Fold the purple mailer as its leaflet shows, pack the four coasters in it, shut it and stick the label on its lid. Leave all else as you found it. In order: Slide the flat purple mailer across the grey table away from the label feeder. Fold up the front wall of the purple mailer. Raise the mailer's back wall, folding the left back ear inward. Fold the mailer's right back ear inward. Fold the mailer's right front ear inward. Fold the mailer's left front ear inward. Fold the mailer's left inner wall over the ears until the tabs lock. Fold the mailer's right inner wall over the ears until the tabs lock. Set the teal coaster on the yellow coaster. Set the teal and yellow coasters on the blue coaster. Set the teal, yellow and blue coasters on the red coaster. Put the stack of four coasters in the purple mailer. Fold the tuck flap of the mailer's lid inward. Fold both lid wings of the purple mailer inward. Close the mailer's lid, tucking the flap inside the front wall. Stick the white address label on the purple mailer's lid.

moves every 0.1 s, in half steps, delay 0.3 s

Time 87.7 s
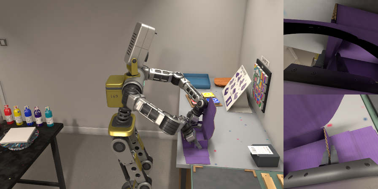C523 R583737583557582490484500401003e529662527 L569734637452588506489500401025e561661692

L496510500500500504492
L497510501
L496512495
L496518495
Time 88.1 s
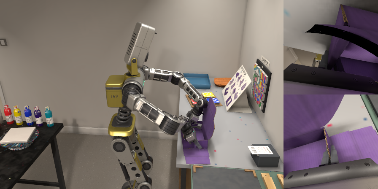C523 R583737583557582490484500401003e528662527 L569734639452588505490500401009e561661694

L496526495
L496534495500502504496
L496540495500502504497
L496544495
L496548495
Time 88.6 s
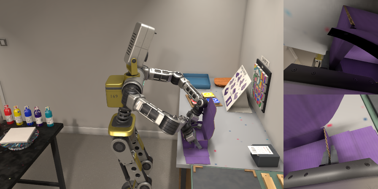C523 R583737583557582490484500401003e529662527 L569735639452588505490500400009e561662694

hold
L493542496500502507510
hold
hold
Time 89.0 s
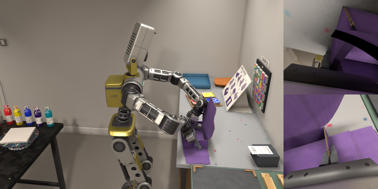C523 R583737583557582490484500401003e529662527 L570736639454589504490500400010e561662694

hold
hold
L487528499503506518492
hold
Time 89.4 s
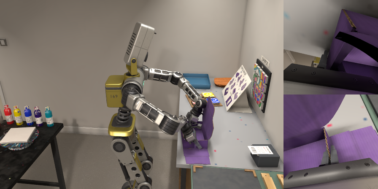C523 R583737583557582490484500401003e529662527 L570737639458591503491499400020e561662696

hold
L487526499
L487522499
L487516499
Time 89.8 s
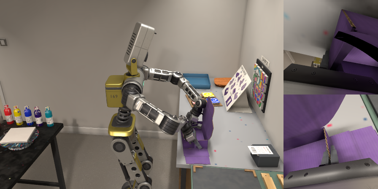C523 R583737583557582490484500401003e529662527 L571737639458591503491499400012e561662696

L487516499503504518500e498514476
hold
hold
R501518510 L489518510
R501516522 L490520520
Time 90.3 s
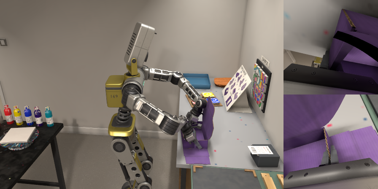C523 R583737583557582490484500401003e529662527 L570737639457590504491500400012e561661695

R502514532 L492520530
R502510536497500501527 L493522535
R499504525499490502500 L491522527
R495492501499482502500
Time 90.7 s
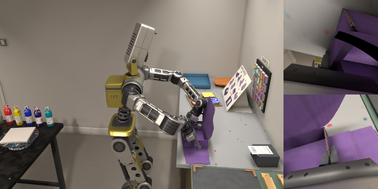C523 R583737584556582489483499401003e530663529 L570736640456590504490500401012e561661697

R495466492500486500500e486470477 L491520511
R498442492e490462482
R492434479500500507500e480452474
R482442457504500521510
